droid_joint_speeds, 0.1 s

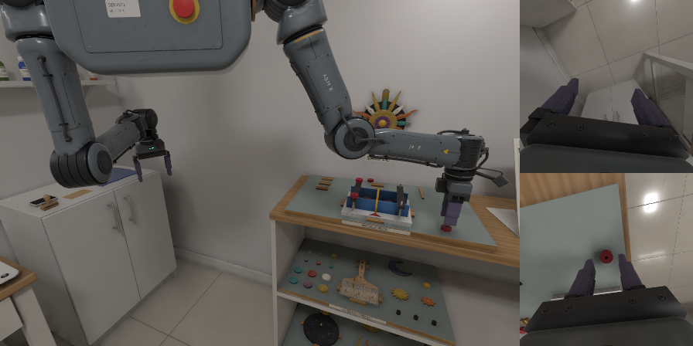R joints -4 19 93 67 -43 -85 -109, 48 -728 66, 0 0 -100, -86 50 0, 42. L joints -11 -4 -2 115 -16 -104 46, 359 200 148, 0 0 -100, -50 87 0, 94. Torso joints 615. Base. Camera -567 -134 456, 94 -6 -33, -8 -100 -4

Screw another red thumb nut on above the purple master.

[-0.02, -0.02, -0.09, -0.06, 0.28, 0.10, -0.17, 0.55, 0.00, 0.00, -0.01, -0.01, 0.00, 0.00, 0.01, 0.00, 0.001, 0.000, 0.000, 0.00]
